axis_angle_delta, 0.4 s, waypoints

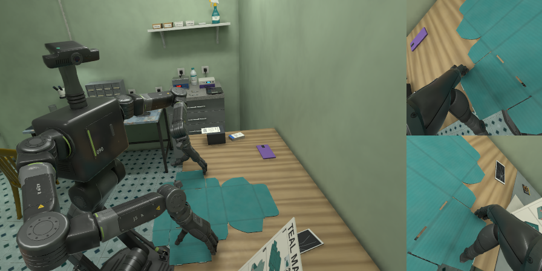R 486 -163 880, -24 -9 -97, 91 33 -26, 96, tips 15 -12 123, 21 106 124, 4 105 126, -13 107 121, -28 105 102. L 307 230 881, -37 -14 -92, -87 -31 39, 96, tips 15 36 106, 21 -130 107, 4 -129 108, -13 -131 104, -31 -125 83. Base. Camera 731 -659 1548, -31 84 -44, 95 31 -8

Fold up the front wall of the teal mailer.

right position: -0.7 -0.3 0.2; rotation: -0.23 0.97 -0.03 0.8; thumb: 0.0 0.0 0.0; index: 0.0 0.0 0.0; middle: 0.1 0.0 0.0; ring: 0.0 0.0 0.0; little: 0.0 0.0 0.0
left position: 0.2 0.1 0.3; rotation: -0.22 0.95 0.22 0.8; thumb: 0.0 0.0 0.0; index: 0.0 0.0 0.1; middle: -0.1 0.1 0.1; little: 0.0 0.0 0.0
base: 0.0 0.0 0.0
